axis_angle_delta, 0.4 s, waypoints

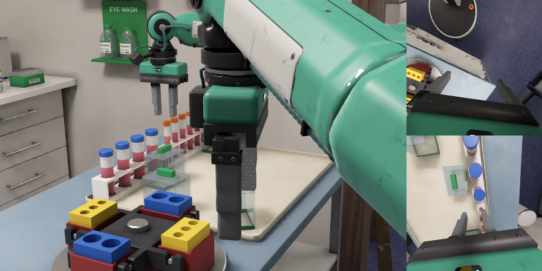R 674 -465 1021, -1 1 -100, 96 -29 -1, 34. L 379 327 1133, 0 0 -100, 0 100 0, 110. Base. Camera 306 843 1354, 20 -94 -28, -98 -20 -2

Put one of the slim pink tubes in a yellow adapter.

right position: 1.0 -3.8 -0.7; rotation: -0.89 -0.45 -0.05 0.4
left position: 0.0 0.0 0.0
base: 0.0 0.0 0.0
